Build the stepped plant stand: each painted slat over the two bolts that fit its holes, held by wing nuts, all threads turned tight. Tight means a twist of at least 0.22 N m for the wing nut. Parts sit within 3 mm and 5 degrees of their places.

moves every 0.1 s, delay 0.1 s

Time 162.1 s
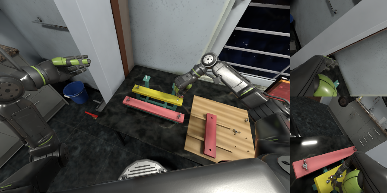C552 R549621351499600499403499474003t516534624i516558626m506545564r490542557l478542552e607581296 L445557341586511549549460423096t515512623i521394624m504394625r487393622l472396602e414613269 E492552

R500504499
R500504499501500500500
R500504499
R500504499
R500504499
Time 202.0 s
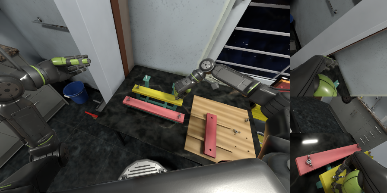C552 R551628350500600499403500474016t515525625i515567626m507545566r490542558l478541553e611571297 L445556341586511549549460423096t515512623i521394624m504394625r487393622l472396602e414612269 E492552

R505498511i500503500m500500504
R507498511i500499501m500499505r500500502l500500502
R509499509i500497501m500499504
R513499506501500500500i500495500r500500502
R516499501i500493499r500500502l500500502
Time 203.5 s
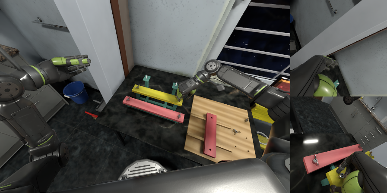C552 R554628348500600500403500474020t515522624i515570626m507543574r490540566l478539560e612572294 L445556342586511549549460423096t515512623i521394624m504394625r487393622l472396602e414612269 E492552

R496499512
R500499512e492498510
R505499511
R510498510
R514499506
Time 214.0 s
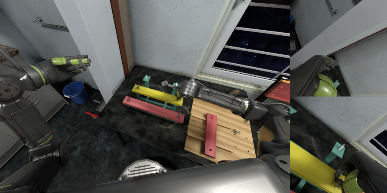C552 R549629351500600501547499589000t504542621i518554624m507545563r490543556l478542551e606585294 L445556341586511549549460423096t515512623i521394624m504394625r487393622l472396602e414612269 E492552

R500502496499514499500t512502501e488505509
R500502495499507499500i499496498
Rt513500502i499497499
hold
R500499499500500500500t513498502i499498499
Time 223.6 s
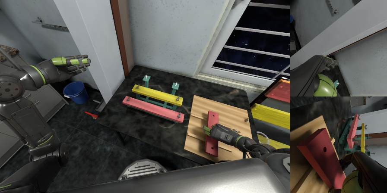C552 R594645309525579557409499541049t515514625i524579626m507579625r490541557l478542551e632542242 L445556342586511549549460423096t515512623i521394624m504394625r487393622l472396602e414612270 E492552

R488471522501506500500
R487474524500507500500
R484474528500509500500
R481474531501511500500
R478474534501513500500
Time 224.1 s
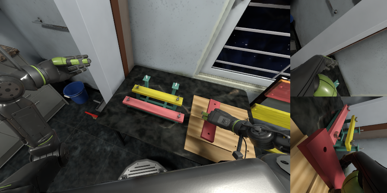C552 R587631323533578553415499553049t515514625i524579626m507579625r490543556l478542551e632540249 L445556342586511549549460423096t515512623i521394624m504394625r487393622l472396602e414612270 E492552

R475474538501515500500
R472474540500517500500
R470476540500518500500
R469478539500519500500
R468479539500520500500e474545561
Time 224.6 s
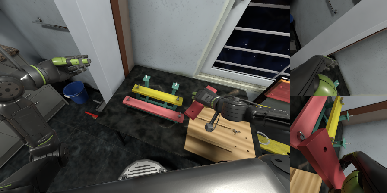C552 R574619343547578541435500576049t515514625i524579626m507579625r490543556l478542551e628560270 L445556342586511549549460423096t515512623i521394624m504394625r487393622l472396602e414612270 E492552

R468480538501520500500e462537565
R467481538501521499500e455531564
R465483536501522499500e447525561
R464484536501522500500
R463486535501523500500
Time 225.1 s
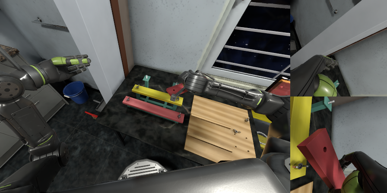C552 R557610363559578520468500595049t515514625i524579626m507579625r490543556l478542551e603575302 L445556341586511549549460423096t515512623i521394624m504394625r487393622l472396602e414612269 E492552

R462488534500523500500
R461491532501524500500
R461494530501525499500
R461500524501524499500
R462507517501523500500
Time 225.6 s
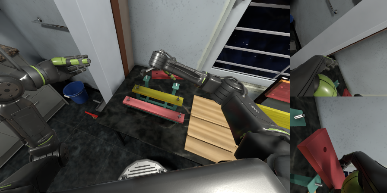C552 R537606379562578491513501599049t515514625i524579626m507579625r490543556l478542551e565575320 L445556341586511549549460423096t515512623i521394624m504394625r487393622l472396602e414612269 E492552

R470514509501519500500
R482517501501512500500
R494515497502505500500
R500508497
R502501499
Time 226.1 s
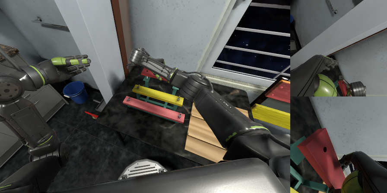C552 R526613381559578477536500593049t515514625i524579626m507579625r490543556l478542551e548576321 L445556341586511549549460423096t515512623i521394624m504394625r487393622l472396602e415612269 E492552

hold
R501498499500500500500
R501499499
R501501500
R501502500499500501500
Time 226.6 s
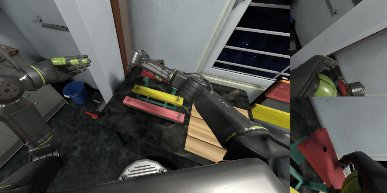C552 R526613382559578478536499593049t515514625i524579626m507579625r490543556l478542551e548576321 L445556341586511549549460423096t515512623i521394624m504394625r487393622l472396602e415612269 E492552

R501502500
R501501499500500501500
R501501499
R501502499
R501503499
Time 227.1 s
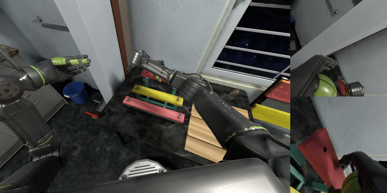C552 R526615382558578477536501593049t515514625i524579626m507579625r490543556l478542551e548577321 L445556341586511549549460423096t515512623i521394624m504394625r487393622l472396602e415612269 E492552

R501504499
R501504499
R501505499
R501504499
R501504499
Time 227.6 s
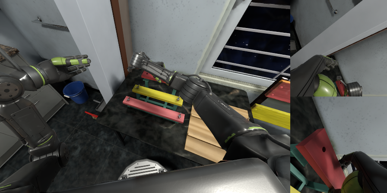C552 R526618382558578477536501593049t516514625i524579626m507579625r490543556l478542551e547578320 L445556341586511549549460423096t515512623i521394624m504394625r487393622l472396602e415612269 E492552

R500504499
R501504499
R501504498
R501505498
R501505499
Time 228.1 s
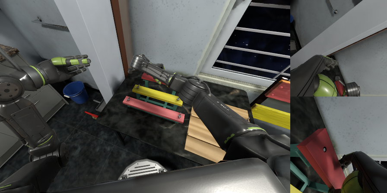C552 R526621382558578477536501593049t516514625i524579626m507579625r490543556l478542551e547579320 L445556341586511549549460423096t515512623i521394624m504394625r487393622l472396602e415612269 E492552

R501504499
R501504499
R500504499
hold
R501499499
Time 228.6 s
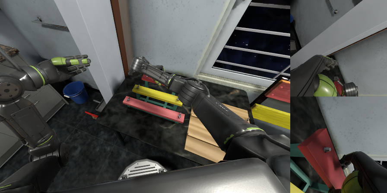C552 R526623382558578477536500593049t515514625i523578626m506579625r490543556l478542551e546580319 L445556341586511549549460423096t515512623i521394624m504394625r487393622l472396602e415612269 E492552

hold
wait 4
Rt504535490i499482496m499482495
Rt501514498i500493499m499493499
Rt500499500i500501500m500501500
Rt500497500i500503500m500503500
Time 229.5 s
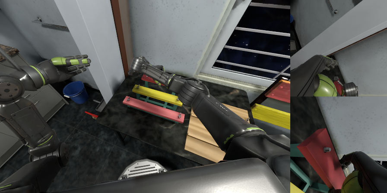C552 R526623382558578477536500593050t515513625i524578625m506579625r490543556l478542551e547580319 L445556341586511549549460423096t515512623i521394624m504394625r487393622l472396602e415612269 E492552

R501499498t500496500i500505500m501505500
Rt500486499i500515500m500515500r500499502l500499501
Rt500489499i500512500m500512500r500498506l500498505
Rt500494500i500506500m500506500r500499504l500499504
Rt500501500i500499500m500499500r500497504l500500505
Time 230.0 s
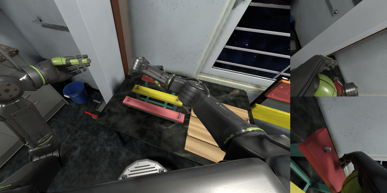C552 R526623382558578477536501593077t515500624i524593626m506593625r490541560l478540554e547580319 L445556341586511549549460423096t515512623i521394624m504394625r487393622l472396602e415612269 E492552

Rr500498504l501499504
Rl501499504
Rt500501500
R501498499r500501502
R501496499
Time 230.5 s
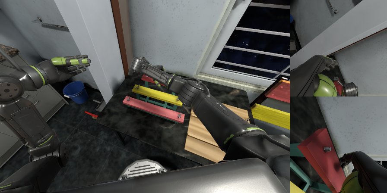C552 R526623382558578477536501593074t515502624i524591626m506591625r490539565l479539559e547580319 L445556341586511549549460423096t515512623i521394624m504394625r487393622l472396602e415612269 E492552

R501494499
R501489499
R501484499
R501480499
R501478499
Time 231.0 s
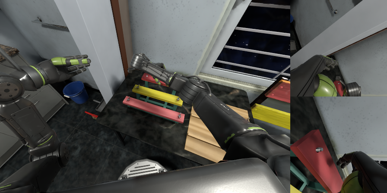C552 R526617382558578477536500593073t515503624i524591626m506591625r490540566l479539559e548578320 L445556341586511549549460423096t515512623i521394624m504394625r487393622l472396602e415612269 E492552

R501479499
R501483498
R501490498
hold
hold
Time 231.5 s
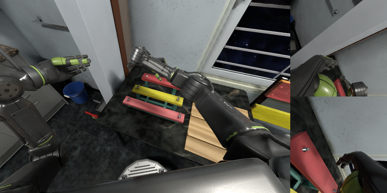C552 R526610382558578477536501593073t515503624i524591626m506591625r490540566l479539559e548575321 L445556341586511549549460423096t515512623i521394624m504394625r487393622l472396602e415612269 E492552

hold
hold
R501499499
R502499499
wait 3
Rm500499500
Rt500497500i498504500m499490498
Rt500492501i495509500m498469485
Rt500488499i493512498m499456461
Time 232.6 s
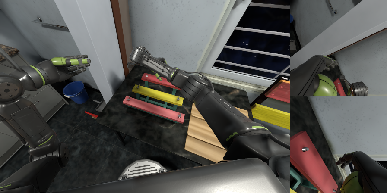C552 R526610382558578477536501593073t515501624i523593626m506585624r490540566l479539559e548575321 L445556341586511549549460423096t515512623i521394624m504394625r487393622l472396602e415612269 E492552

Rt500489499i493510498m501466455
Rm501484469
hold
Rm500499494
hold
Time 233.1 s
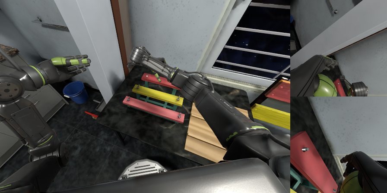C552 R526610382558578477536501593071t515489623i515606624m506543578r490540566l479539559e548575321 L445556341586511549549460423096t515512623i521394624m504394625r487393622l472396602e415612269 E492552

hold
hold
hold
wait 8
Re496505498
Re493510496
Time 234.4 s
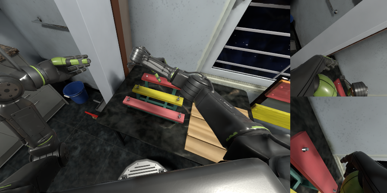C552 R526610382558578477536500593071t515488623i515606624m506543574r490540566l479539559e548576321 L445556341586511549549460423096t515512623i521394624m504394625r487393622l472396602e415612269 E492552

Re492512495
Rt500504501i500495501e492512494
R507497496500499501500t500517502i500483502e497518492
R514492493501497502500t500516501i500484501e498531485
R530493487501496503500t500513500i500487500e510541479
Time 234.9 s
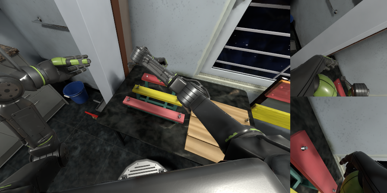C552 R528609381557580479534501594051t515501625i515591625m506543574r490540566l479539559e546586316 L445557341586511549549460423096t515512623i521394624m504394625r487393622l472396602e415612269 E492552

R545498481502496505500t500509500i500489500e530540478
R554503479503495506500t500513500i500487500e547533477
R555506479502493506500t500514500i500487500
R554509478501493507500i500488500
R553510478501494507500t500509500i500495500
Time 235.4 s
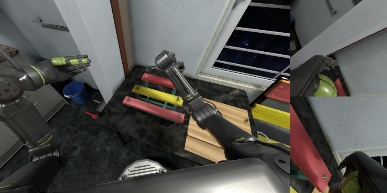C552 R554611371549586487524501597025t515519624i515574625m506543574r490540566l479539559e568604303 L445556341586511549549460423096t515512623i521394624m504394625r487393622l472396602e414612269 E492552

R552511478502494507500t500501500i500496500
R552511479502493507500t500502500
R552512479501493507500t500502499i500496499
R552512479501494507500t501511498i501488498m500500498r500500498l500500499
R551513479501494507500t500505499i500495499m501500500r499500500l501500500
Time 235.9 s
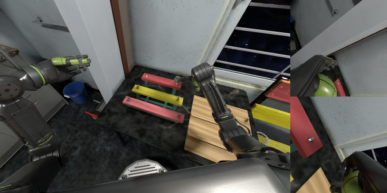C552 R582619360538593495512501599015t515525624i516567625m506543574r490540565l479539559e593610281 L445556341586511549549460423096t515512623i521394624m504394625r487393622l472396602e414612269 E492552

R551513479500493507500t501511498i501490498m500500498r500501498l500500498
R551514479500493507500t500496501i499506501m500500501r500500501l500500501
R551514479501494507500
R551514479501494507500r500500502
R551514479500494507500
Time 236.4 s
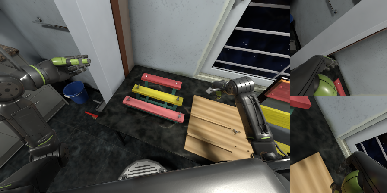C552 R609627350525597500499500600015t515525624i515568625m506543574r490540566l479539560e607607257 L445556342586511549549460423096t515512623i521394624m504394625r487393622l472396602e414612269 E492552

R551515480500494506500
R551516480500494506500
R550516480499494507500
R550517479499493507500
R549518479499493506500
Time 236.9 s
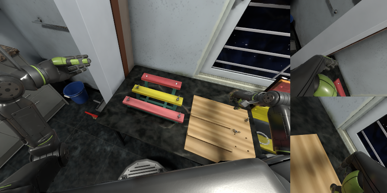C552 R636636339512599501487501599016t515525624i515569625m506543574r490540566l479539560e613602246 L445556342586511549549460423096t515512623i521394624m504394625r487393622l472396602e414612270 E492552

R549518480499494506500
R547520481499494506500
R545521482499494506500
R536520485498495504500
R525517489499497502500
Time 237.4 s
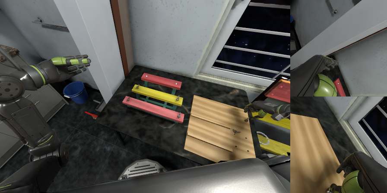C552 R660647330500600500477500597016t515525624i515569625m506543574r490540566l479539560e618595254 L444556342586511549549460423096t515512623i521394624m504394625r487393622l472396602e414612270 E492552

R513512493499498501500
hold
hold
hold
hold
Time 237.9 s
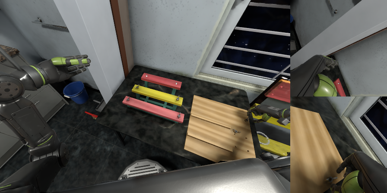C552 R663651329499600499475501597016t515525624i515569625m506543574r490540566l479539560e619593257 L444556342586511549549460423096t515512623i521394624m504394625r487393622l472396602e414612269 E492552

hold
hold
R498498499
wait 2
R499500499
R499507499501501500500
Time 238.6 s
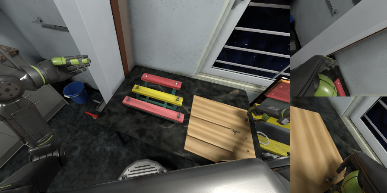C552 R663651329499600499475501597016t515525624i515569625m506543574r490540566l479539560e618593257 L444556342586511549549460423096t515512623i521394624m504394625r487393622l472396602e414612269 E492552

R498515500
R498518500500501501500
R498516500
R499508499
hold
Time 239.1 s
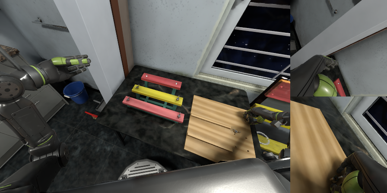C552 R663659329498600500476500597016t515525624i515569625m506543574r490540566l479539560e617595260 L444556342586511549549460423096t515512623i521394624m504394625r487393622l472396602e414612269 E492552

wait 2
R499499499
Rt500505500i500496500
hold
Ri500496500
Rt500504500i500496500
Rt500504500i500496500
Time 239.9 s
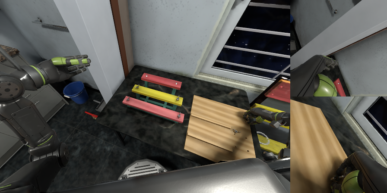C552 R663659329498600500476500597010t515529624i515565625m506543574r490540566l479539560e617595260 L444556342586511549549460423096t515512623i521394624m504394625r487393622l472396602e414612269 E492552

Ri500496500
Rt499504500i500495500
Rt500504500i501495500
Rt500504500i501495500
Rt500502499i500496499
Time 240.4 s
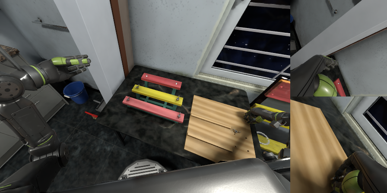C552 R663659329498600500476500597004t515533625i516561626m506543574r490540566l479539560e617595260 L444556342586511549549460423096t515512623i521394624m504394625r487393622l472396602e414612269 E492552

Rt501507497i501493497m500500498r500500497l500500498
Ri501493497m500500497l501500497
Rt501509498i501492498m500500497r500500497
Rm500500497r500500497l501501497
Rm500500497r500500497
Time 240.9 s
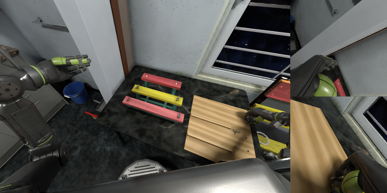C552 R663659329498600500476500597002t516534624i516559625m506543571r490540563l479539557e617595260 L444556342586511549549460423096t515512623i521394624m504394625r487393622l472396602e414612269 E492552

Rt500508498m500500497r500500497l500500498
Rm500500497r500500497l500500498
R499498499
R500495499m500500497r500501498l500501498
R500490499
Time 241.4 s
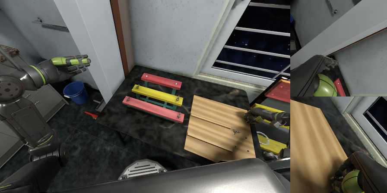C552 R663659329498600500476500597002t515534624i516559626m506544567r490540559l479540554e617595260 L445556342586511549549460423096t515512623i521394624m504394625r487393622l472396602e414612269 E492552

R499483500
R491477502501498500500m500501499r499501499l500501499
R479472507501495500500
R466471511500492500500
R458472515500491500500
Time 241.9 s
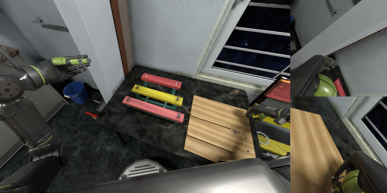C552 R657648331498600500471500596003t515534624i516559626m506545565r490542557l478542552e617596254 L444556342586511549549460423096t515512623i521394624m504394625r487393622l472396602e414612269 E492552

R453475517500489500500
R450477518500488500500
R451478518500489500500
R451478518500489501500
R450479518501488501500
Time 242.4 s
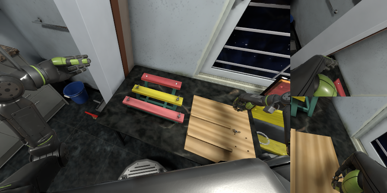C552 R632636341499600499453501588003t515534624i516559626m506545565r490542557l478542552e616597255 L444556342586511549549460423096t515512623i521394624m504394625r487393622l472396602e414612269 E492552

R450480518501488501500
R449480518500488500500
R450480518500488500500
R450481518500489501500
R450482518501489501500
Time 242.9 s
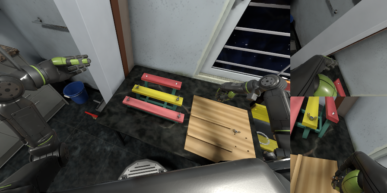C552 R605626351500600499434501575003t515534624i516559626m506545565r490542557l478542552e615596265 L445556342586511549549460423096t515512623i521394624m504394625r487393622l472396602e414612269 E492552

R449482518501488500500
R449483517500488500500
R449483518500488501500
R450484518500488501500
R449484518501488500500
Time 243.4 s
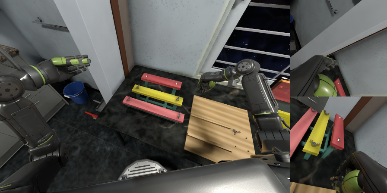C552 R578618361499600499419500559003t515534624i516559626m506545565r490542557l478542552e607595283 L445556342586511549549460423096t515512623i521394624m504394625r487393622l472396602e414612269 E492552

R449484518501489500500
R449485518500489500500
R448486518500488500500
R448486518501488500500
R449487518501488500500
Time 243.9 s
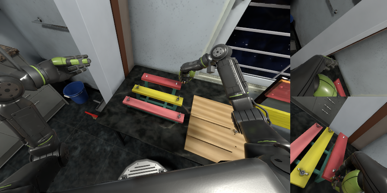C552 R551610371500600499408501540003t515534624i516559626m506545565r490542557l478542552e591592302 L445556341586511549549460423096t515512623i521394624m504394625r487393622l472396602e414612269 E492552

R449488518500488501500
R448488518500488501500
R448490519501488500500
R448492519501488500500
R449495518501488500500
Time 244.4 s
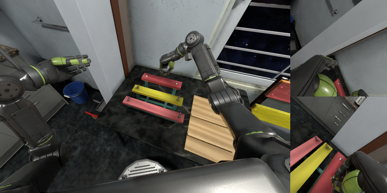C552 R523605382500600499402500518003t515534624i516559626m506545565r490542557l478542552e569581318 L445556341586511549549460423096t515512623i521394624m504394625r487393622l472396602e414612269 E492552

R451499517501488500500
R460505514501491500500
R474511509501494500500
R488511504501497500500
hold
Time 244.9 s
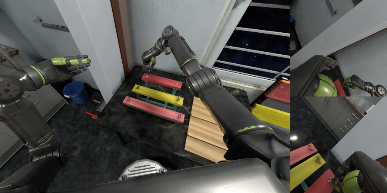C552 R503608390501600499400501501003t515534624i516559626m506545565r490542557l478542552e549568323 L445557341586511549549460423096t515512623i521394624m504394625r487393622l472396602e415612269 E492552

hold
R502499498
hold
hold
hold
R502499498
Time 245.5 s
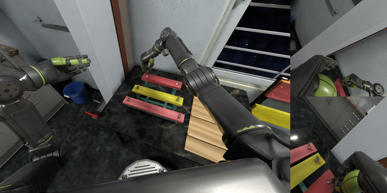C552 R502609390500600500400500501003t515534624i516559626m506545565r490542557l478542552e549568323 L445556341586511549549460423096t515512623i521394624m504394625r487393622l472396602e415612269 E492552

hold
R502499497
hold
hold
hold
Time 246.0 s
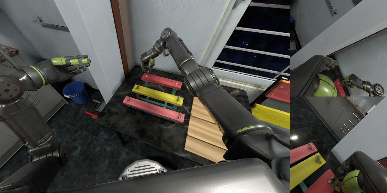C552 R503609390500600500400500501003t515534624i516559626m506545565r490542557l478542552e550569323 L445556341586511549549460423096t515512623i521394624m504394625r487393622l472396602e415612269 E492552

R500500499
R500503499
R500504499
R501504499499500501500
R501504499
R501504498
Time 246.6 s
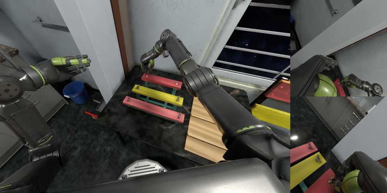C552 R502611390500600499400500501003t515534624i516559626m506545565r490542557l478542552e548568323 L445556341586511549549460423096t515512623i521394624m504394625r487393622l472396602e415612269 E492552

R501504498
R501504499
R500503498
R500504498
R501504498
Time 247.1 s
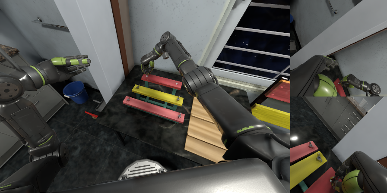C552 R502614390499600499400499501003t515534624i516559626m506545565r490542557l478542552e548568323 L445556341586511549549460423096t515512623i521394624m504394625r487393622l472396602e415612269 E492552

R501503498
R501504498
R501504498
R501504498
R501504498
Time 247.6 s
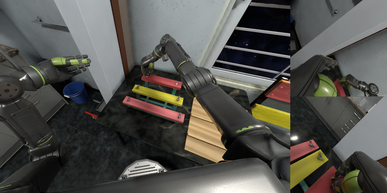C552 R502617390499600499400499501003t515534624i516559626m506545565r490542557l478542552e547569323 L445556341586511549549460423096t515512623i521394624m504394625r487393622l472396602e415612269 E492552

hold
R501498498
hold
hold
hold
